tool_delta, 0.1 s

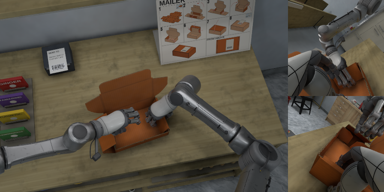R 61 1275 458, 0 100 0, -93 0 -36, 30, tips 15 29 134, 25 77 135, 7 73 135, -12 70 131. L -58 1172 400, 37 90 23, -77 44 -46, 45, tips 13 -20 135, 25 -82 136, 6 -81 135, -12 -82 132. Base. Camera 1298, 0 91 41, 100 0 0

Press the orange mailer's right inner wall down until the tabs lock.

R501497499500500502491t501510498i499492499m500499500r501498500 L500500500500500500499t500500500m500501500r500500500 B500500500
